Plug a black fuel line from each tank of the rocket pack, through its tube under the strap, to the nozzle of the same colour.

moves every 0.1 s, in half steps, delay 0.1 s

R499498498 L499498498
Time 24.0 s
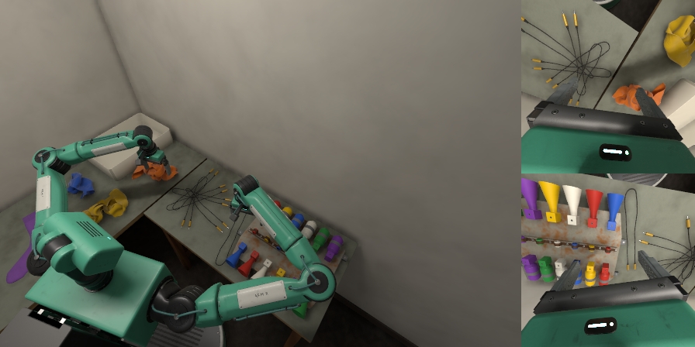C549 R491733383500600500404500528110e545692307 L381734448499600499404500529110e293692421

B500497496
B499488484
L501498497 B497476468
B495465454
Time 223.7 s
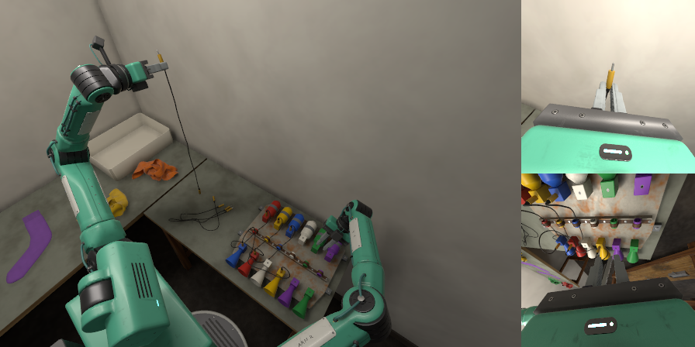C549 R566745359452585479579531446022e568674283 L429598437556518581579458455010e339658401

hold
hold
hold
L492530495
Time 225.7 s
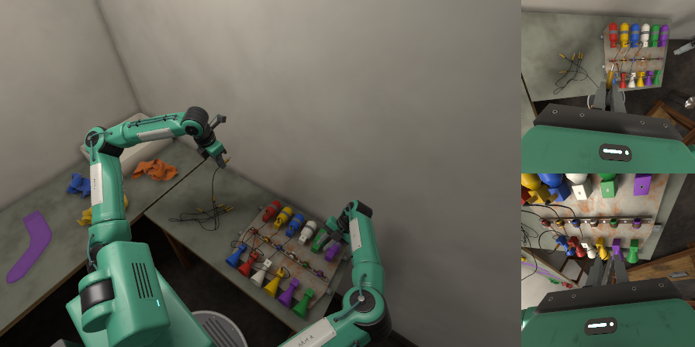C549 R566745359452585479579531446022e568674283 L470681406525597499566482427010e365657412

L585582439464530522500e619512519
L587580438466526518500e620524516
L585580439472520515500e619532512
L585580439484512508500e605528504
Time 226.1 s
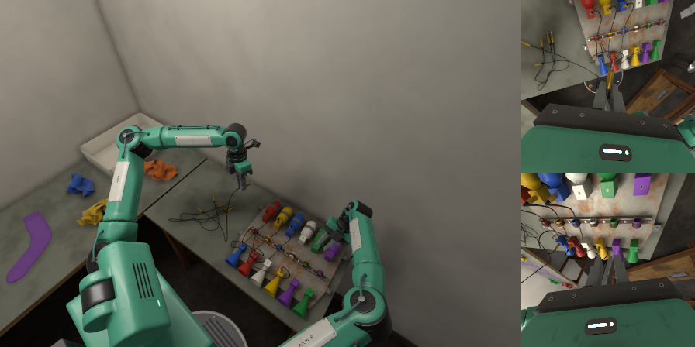C549 R566745359452585479579531446022e568674283 L488699394507596471554472420010e390659416

L585582439e597528498
L586580441e594528493
L586580441e598532488
L589582442e599534482
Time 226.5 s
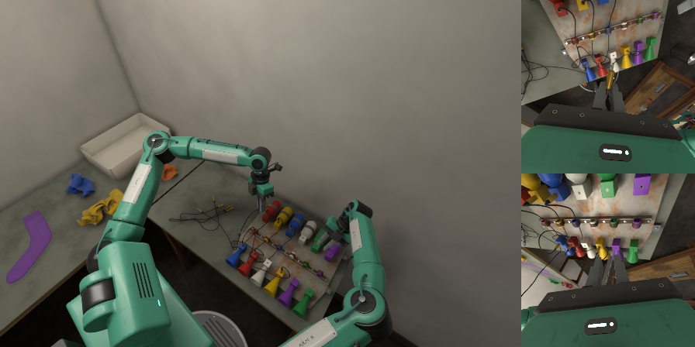C549 R566745359452585479579531447022e568673283 L507716382503594466552469420010e411665416

L587582443e598536476
L581588444e594544474
R496502500500500500505 L570594446e584548473
R486522515 L553606452e570556476
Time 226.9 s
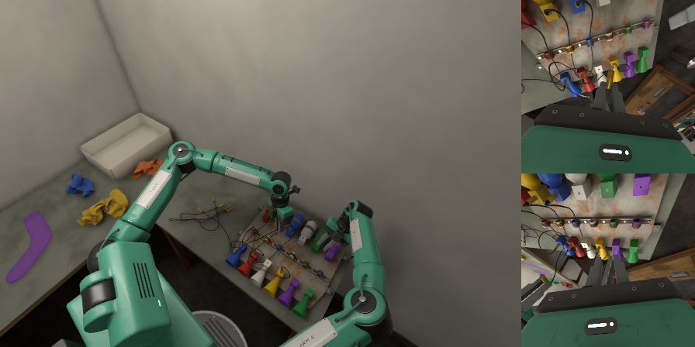C549 R566745359452585479579531447022e568673283 L525735370503594466552470420010e431672412

R475544532 L538614458e556560480
R467562546 L525620464e546568484
R464570549 L515616467499494498500e534562487
R460578545500498500500 L504606465499468498500
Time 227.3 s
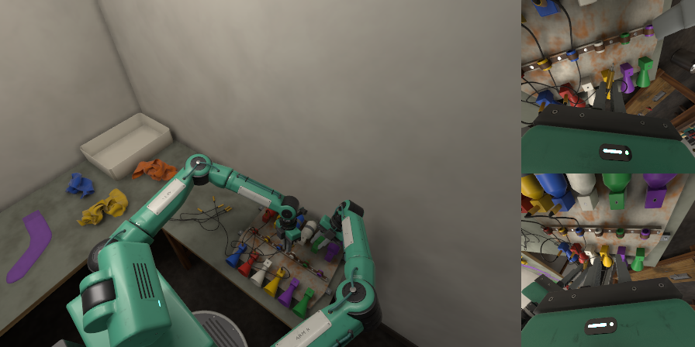C549 R561755367452585478579531447027e566679290 L533760361504594466552470420010e444684407

R459578536 L495590465502442499500
R453580523500500500500 L491568470502440499500e500506500
R454578509 L494548478500454500500
R462568499 L497524488500474500500
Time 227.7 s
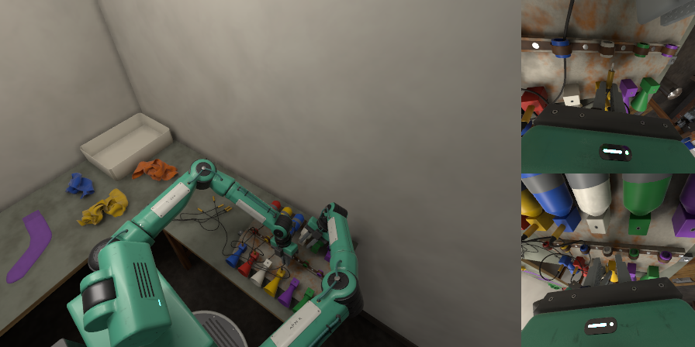C549 R552772373452585478579531447027e561690299 L533778354516594470576469443010e446690406

R473550493 L499508494500490500500
R482526494
hold
hold
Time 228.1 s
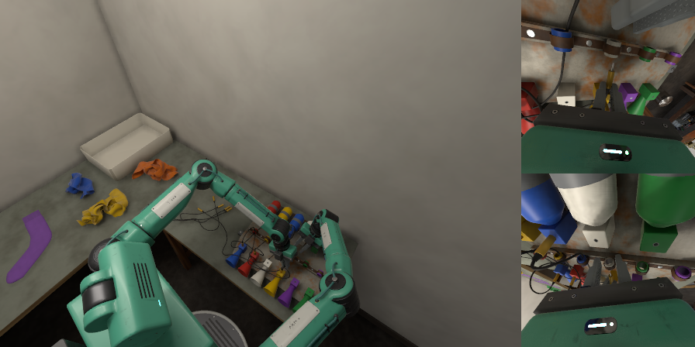C549 R548782373452585478579531447027e560696300 L533780353518594471581469450010e447690406

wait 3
L497498499
L496498500
hold
hold
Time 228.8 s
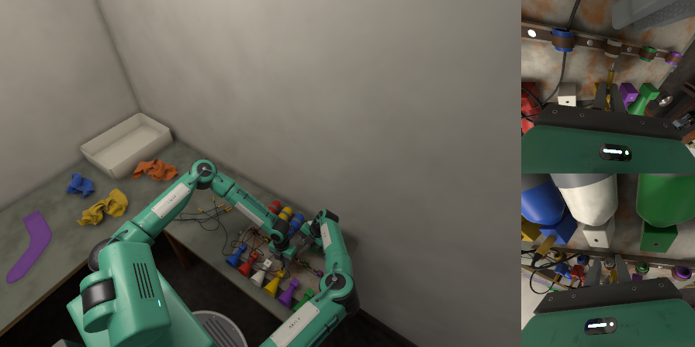C549 R548782373452585478579531447027e560696300 L532780353518594471581469449010e447690406

hold
R493504497 L498510501503500498500
R490512495 L500520504506500494500
R489516493 L503520510508498493500
R489514493 L509514515509498495500
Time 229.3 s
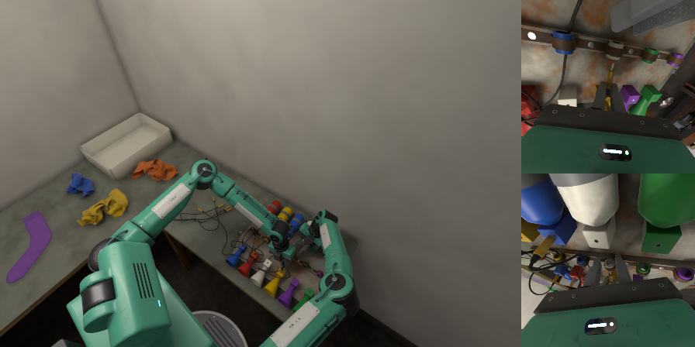C549 R547783373452585478579531447027e560696300 L532783354519594473580469449010e447690406

R489512493502502499500 L513510518510500494500
R490510495 L513506518512500493500e509492492
R492504495e496500509 L511502519e506492494
L511498519
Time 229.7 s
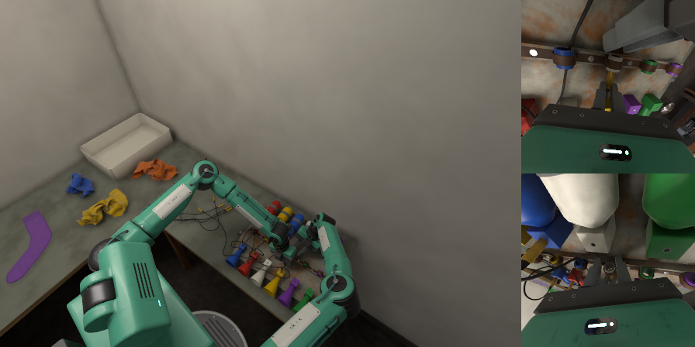C549 R545786371452585479579531447027e561697299 L535785357524595480579469447010e448689405

L511498519
L510498517
L505500509
L502498503
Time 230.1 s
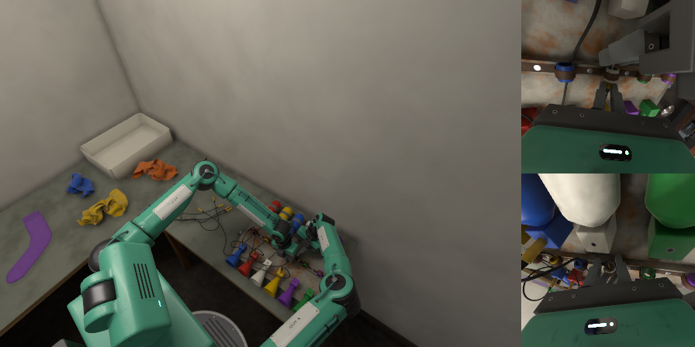C549 R544786371452585479579531447027e561696300 L538785361524595481579469447010e449690405

hold
R499498498499500498473
L497498499
R499498498500500500500
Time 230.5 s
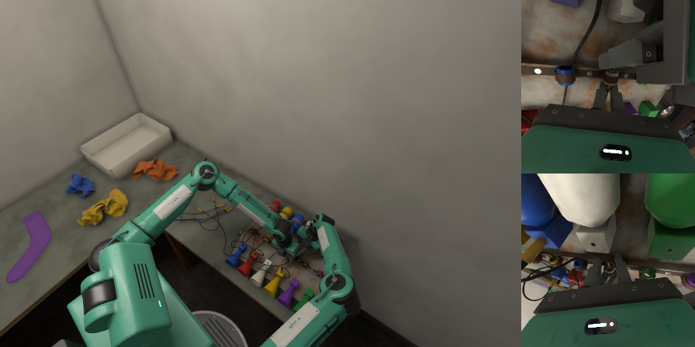C549 R545786371452585479579531447019e561696300 L538785362524595481579469447010e449690405

hold
hold
hold
L497498499500500500516
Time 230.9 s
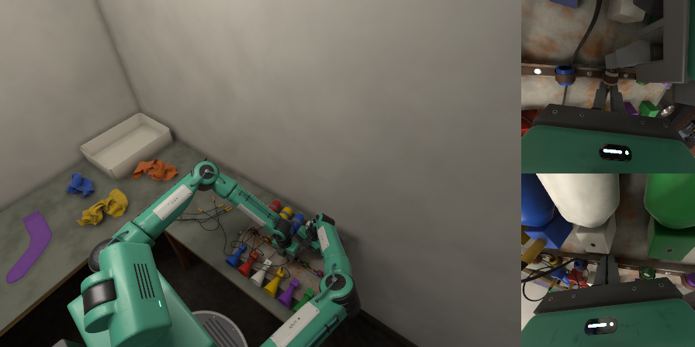C549 R544786371452585479578531446002e561696300 L538785362524595481579469447010e449690405

hold
hold
hold
L494484501510496494500
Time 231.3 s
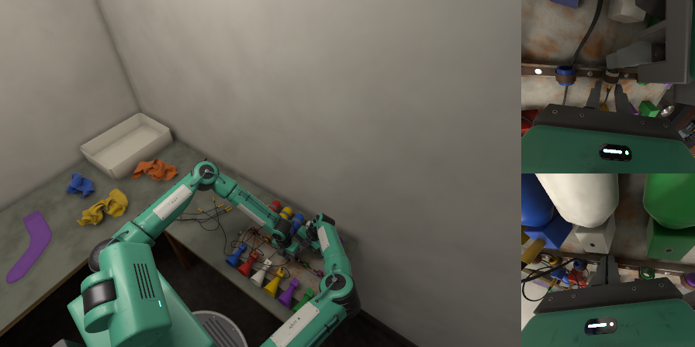C549 R545786371452585479579531446002e561696300 L538785362524595481579469447026e448691405

L486458504528490481500
R499498503502500499500 L480440505542484472500
R505498509507502496500 L477436505548482467500
R511500514513506490500 L483444510551480465500
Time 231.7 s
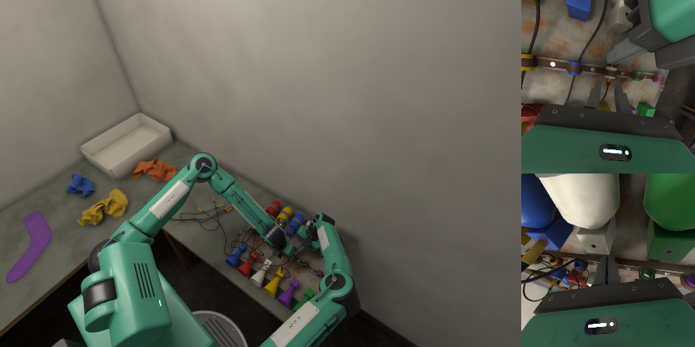C549 R545786372452585479579531447002e560696300 L535777363538592504579470446026e449676402

R514502520525510483500 L504462530556478461500
R515504521534514475500e529476459 L527482545555478460500
R517504520539516472500e533476447 L541514541537486473500e539562488
R516500518538516475500 L546542530516494488500e523588507
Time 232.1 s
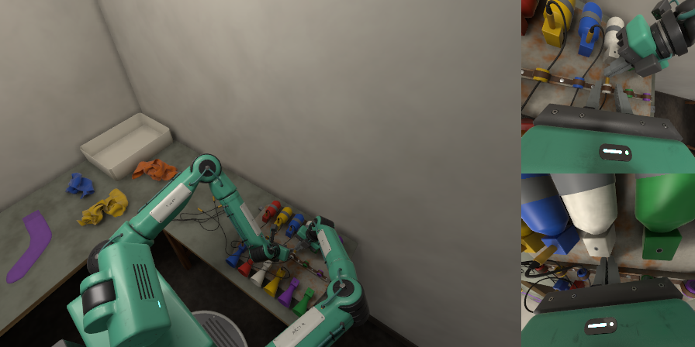C549 R548787376464593500579530446002e564692295 L538770370557570542578469446026e454669395

R512492521526510482500 L540552523e513584511
R509488518514504489500 L527546514e510572505
R503490510 L513524506e503542505
hold
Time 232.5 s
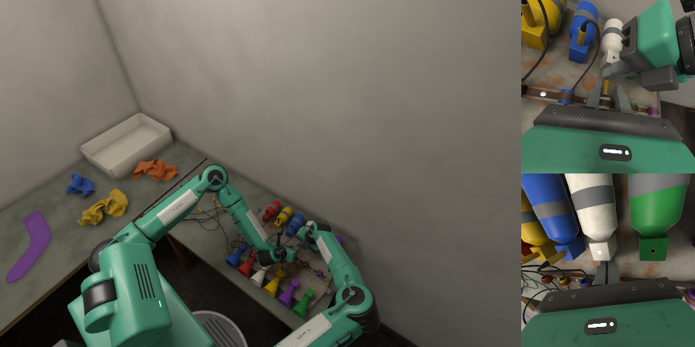C549 R551786380475595518579531447002e567687289 L545780374558567546578469446026e458684396

hold
hold
hold
L498500501
L501506502498498501500
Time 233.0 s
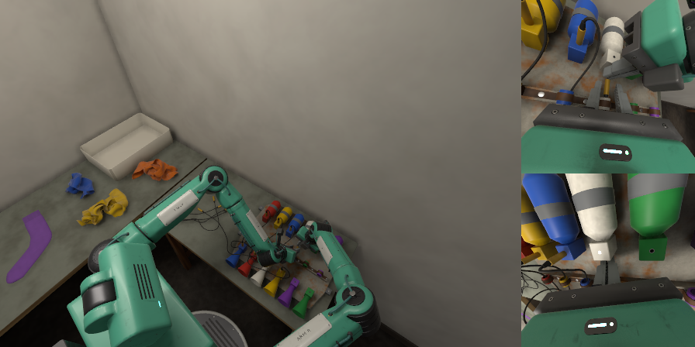C549 R551786380475595518579531447002e567687289 L545781374558567546578469446026e458686397

L504512502497498502500
L507516503495498503500
L505514504495498503500
hold
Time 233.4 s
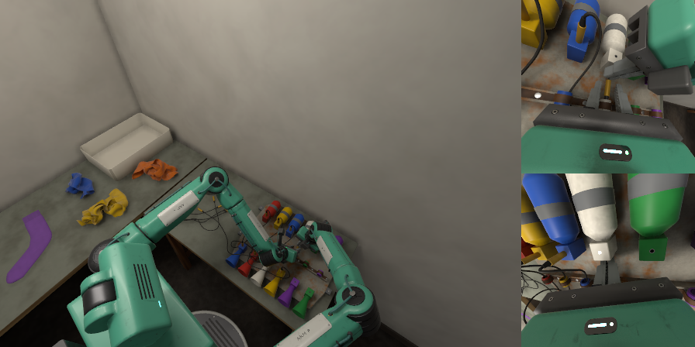C549 R551786380475595518579531447002e567687289 L546783375557569545579469447026e458688396

hold
hold
L497498499500500500474
hold
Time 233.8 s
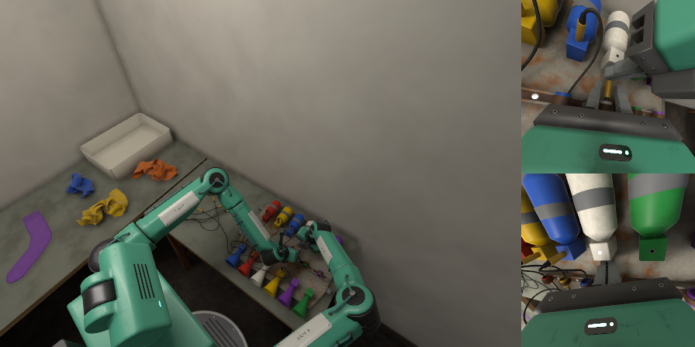C549 R551786380475595518579531447002e567687289 L547784375556570544580469448026e458689396

hold
hold
hold
hold
R499498498500500500520
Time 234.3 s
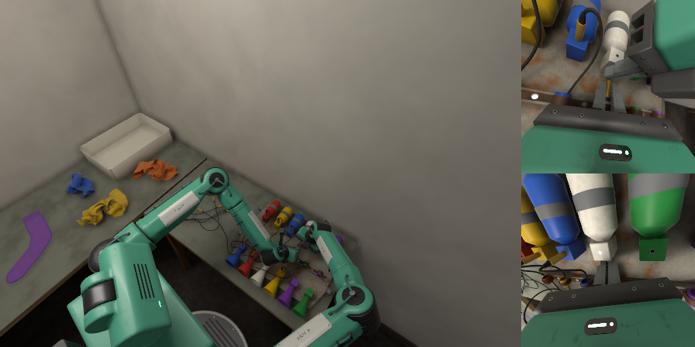C549 R551786380475595518579531447002e567687289 L547784375556570544580469448010e458689396

hold
hold
L499498498
R503478493497500502500
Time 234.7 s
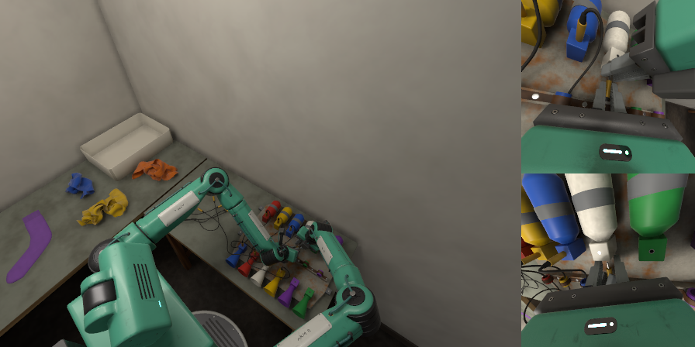C549 R551786380475595518579531447022e568687289 L547784375556570544580469448010e458689396

R514444485491496505500
R530424468486494511500 L502494503502500499500
R542430449475490517500 L506486510505500497500
R553450433470488520500 L508478514511500491500
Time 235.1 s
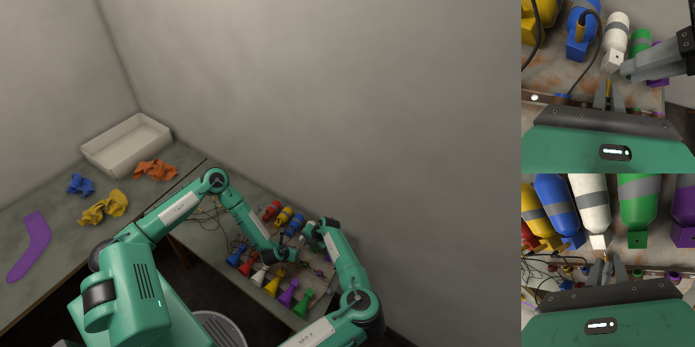C549 R556775375469595509578531446022e569683286 L547784376556569545580469448010e459689396

R560468426469486521500 L504470511520500486500
R566482423470488520500 L501466506507488477500e488532514
R571486420472490519500 L500464507475466466500e467554534
R566486427480492514500 L496470509446448458500e458564542
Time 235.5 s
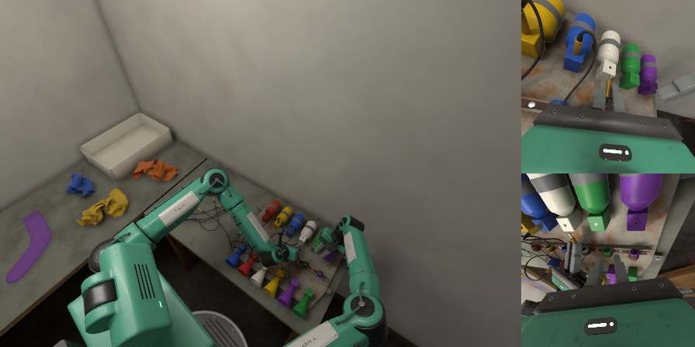C549 R570769360455588486579531446022e571686283 L549778378561560552579462452010e458690397

R555488441 L498474508436440452500
R537492457e507500489 L499478505435438450500
R517496478 L500478507433436451500
L500480507433436451500
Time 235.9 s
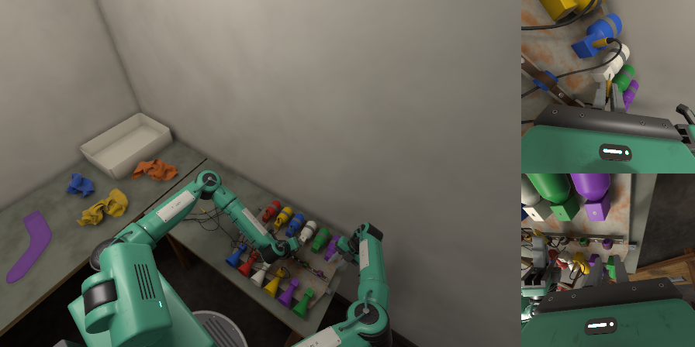C549 R581767349452585479578532447022e573688279 L549773379559562551567427512010e449704404

R497500502497500499500 L501484509436434452500e475568506
L503482510436432452500e480568498
L505482509435432455500e484566493
R496498498 L507484508437432454500e488564488
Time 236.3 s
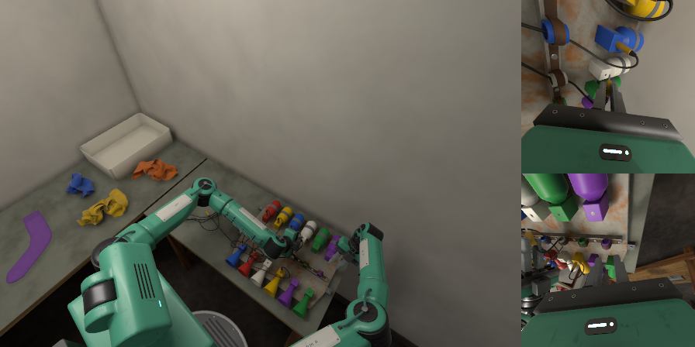C549 R581767349452585478578531446022e572688280 L550770381557566549520431570010e443718406

L510484508437430454500
L511490510438428456500
L512500512438428456500
L512510512448438461500e501558471
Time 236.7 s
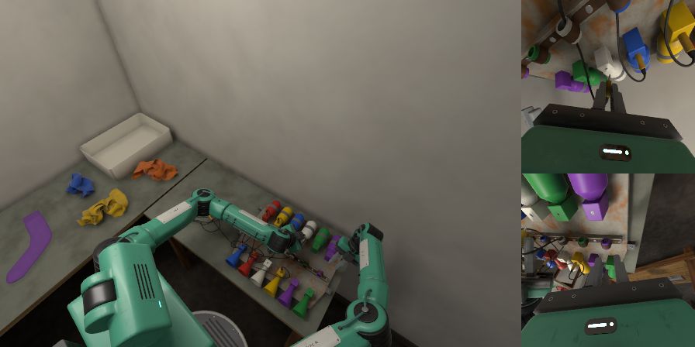C549 R581767349452585478578531446022e572688279 L552768383554570547460473587010e441732403

L511516514468458475500
L509514511485478486500
L503506505
hold
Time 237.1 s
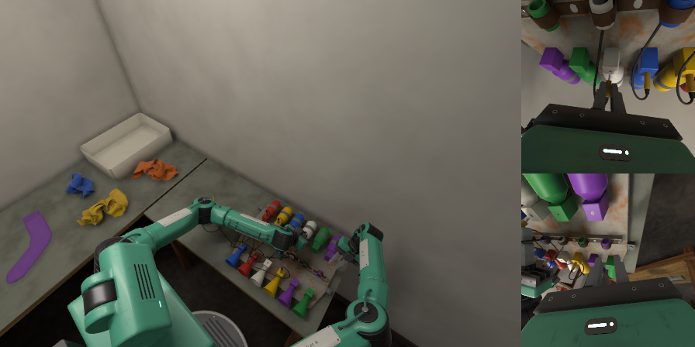C549 R581767349452585478578531446022e572688279 L555771386553571546435499576010e441741398

hold
L497498499
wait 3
L498500501497500499500
L499504503496500500500
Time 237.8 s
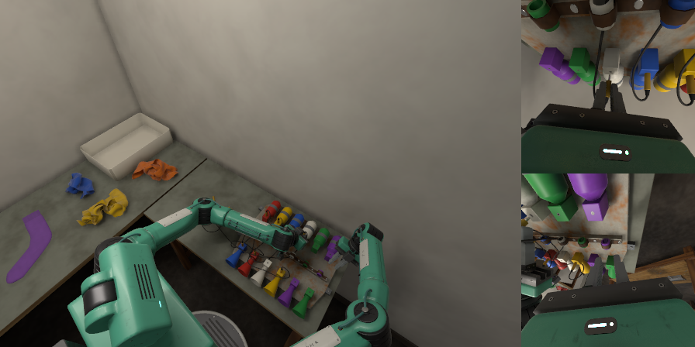C549 R581767349452585478578531446022e572688279 L555771386553571546435499576010e441741398

L497506502
L497506499
L497508499
L497512499
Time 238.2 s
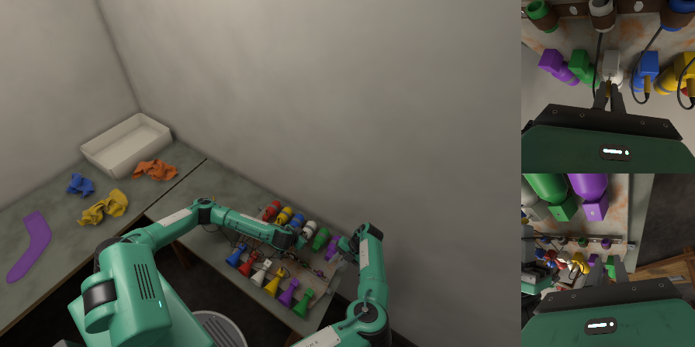C549 R581767349452585478578531446022e572688279 L555773386553572545435500576010e441742398

L497514499
L497520499
L497526499
L497530499
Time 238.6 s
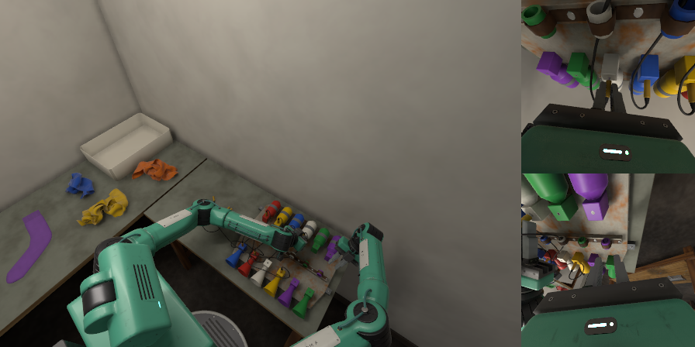C549 R581767349452585478579531446022e572688279 L555775386553571545435500576010e440743397

L497530499
hold
hold
L497514499
L497508499
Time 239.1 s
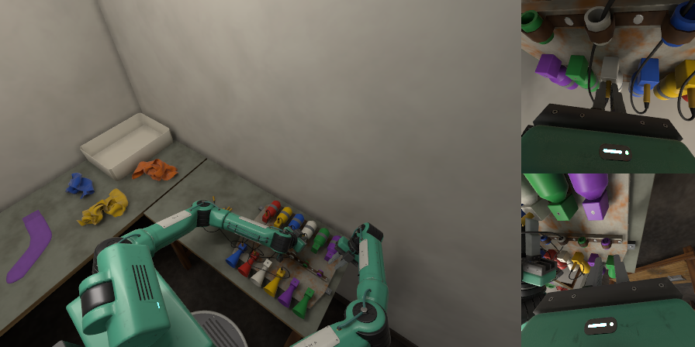C549 R581767349452585478579531446022e572688280 L555776386554570546435500576010e440745397

L497502499
L497496499
hold
hold
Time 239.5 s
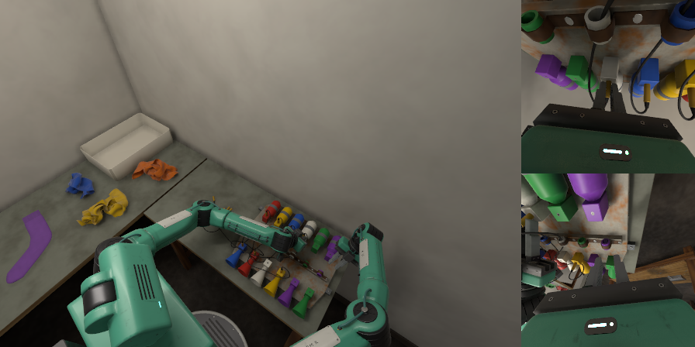C549 R581768349452585478578531446022e572688280 L555776386553571545435500576010e440744397

hold
hold
L497496499500500500514
hold
hold
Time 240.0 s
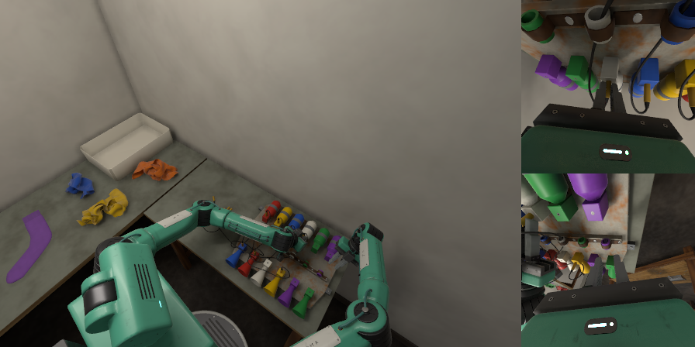C549 R581767349452585478578531446022e572688279 L555776386553572545435500576010e440744397

hold
L490484495
L476460484e496484512
L465434481507506512500e505458520
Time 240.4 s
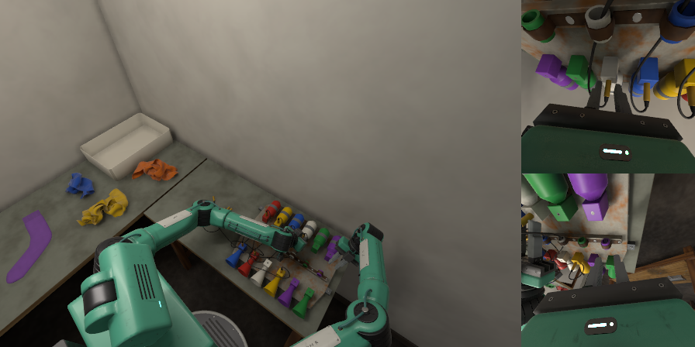C549 R581767349452585478578531446022e572688279 L554775386553572545435500576024e440744397

L459416487521518534500
L460406499530528554500
L465404507533532566500
L461406509529536571540
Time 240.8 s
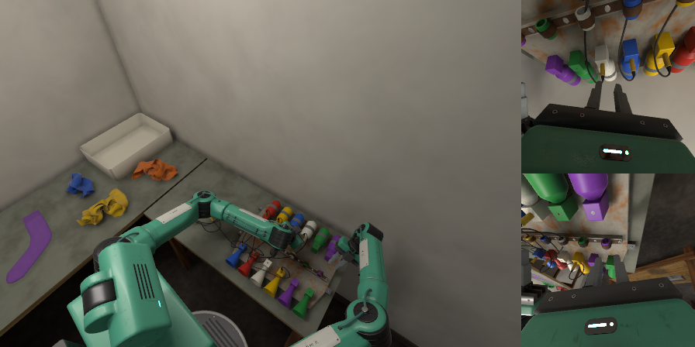C549 R581767349452585478578531446022e572688279 L547759384542576549446478581024e444731401

L449410508524538574540e535382504
L431424502519538575540e520358509
Re496504509 L410446494515538575540e502342511
L397470488508538575528e492346502
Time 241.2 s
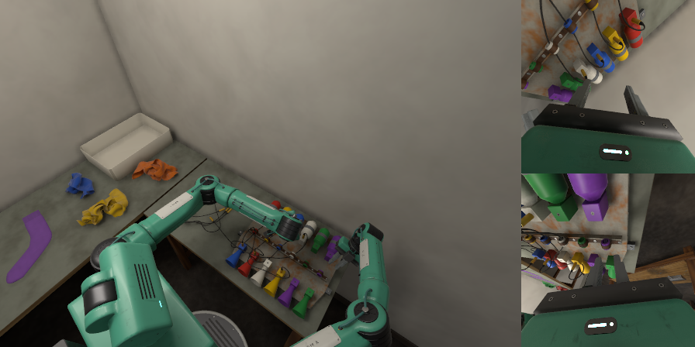C549 R581767349452585478578531446022e572688279 L537742385515582556490445583072e450705403

L389488483502538576500e490364492
L387498479497538576500e491378482
L389502478491538578500e498384469
L389504478487536578500e501394460
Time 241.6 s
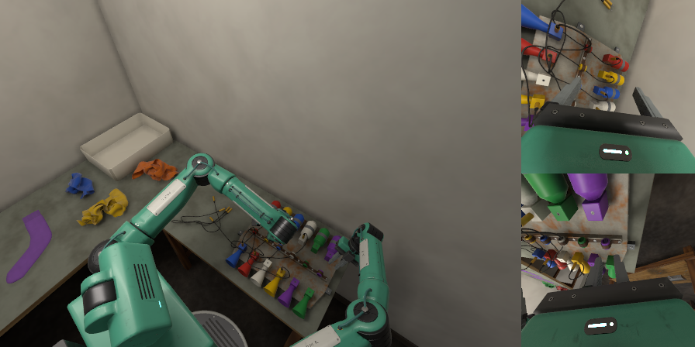C549 R581767349452585478578531446022e572688280 L515738382487580558543452576100e448676402

L391504477481534577500e504404453
L396518479482526562500e504438465
L406544480486516539500e503486489
L431560486493506519500
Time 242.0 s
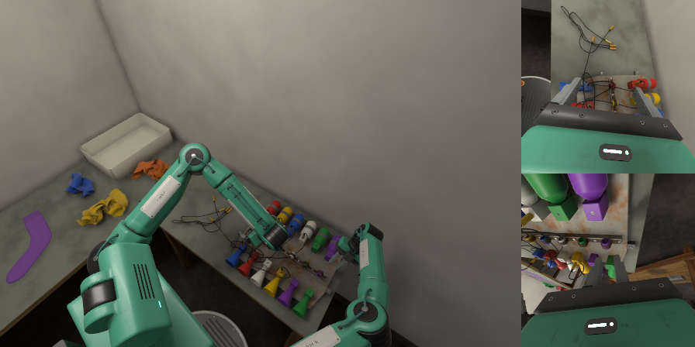C549 R581767349452585478578531446022e572688280 L493740377460573556576492565100e448656394

L463558492
L486540497
L496520498
hold
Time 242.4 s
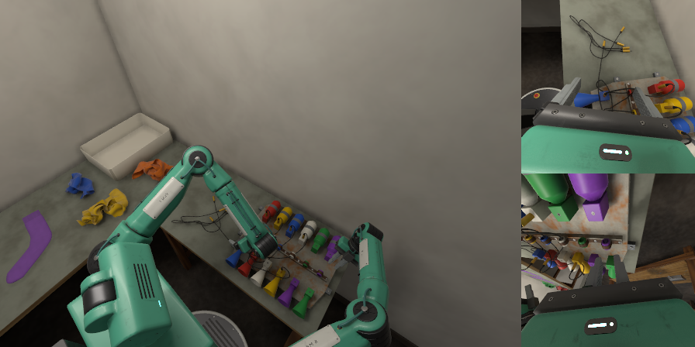C549 R581767349452585478578531446022e572688280 L484751375456571555578500563100e449661396

L497498499
hold
L497498499
hold
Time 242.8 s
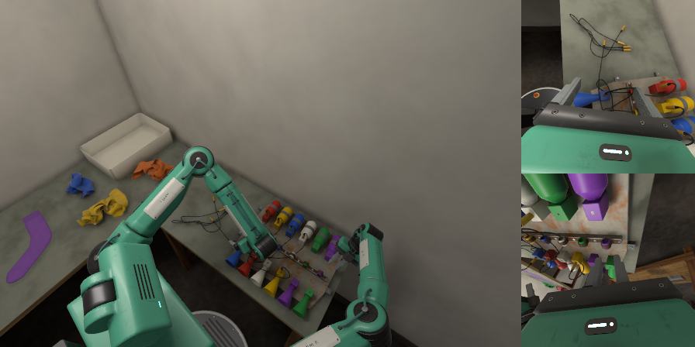C549 R581767349452585478578531446022e572688280 L484752375456571555578500563100e450661396

hold
L477508521500500500460
L456520543499500498460
L433532564496500498460e437508550
L422538575496502498476e426508552
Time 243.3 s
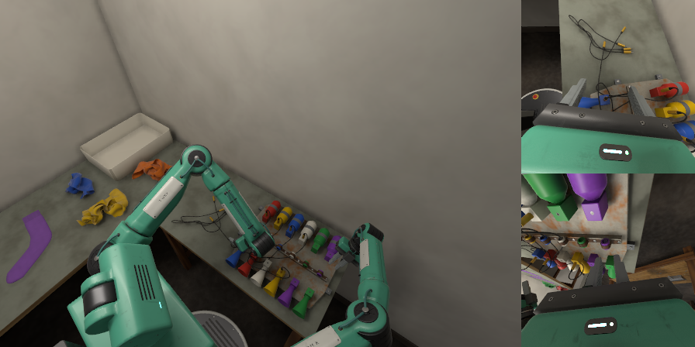C549 R581767349452585478578531446022e572688280 L480754379456571555578500563070e446662399

L418540580496502498500e417510552
L418538577498500497500
L417538578498500497500e395538559
L417540578496500498500e382554560
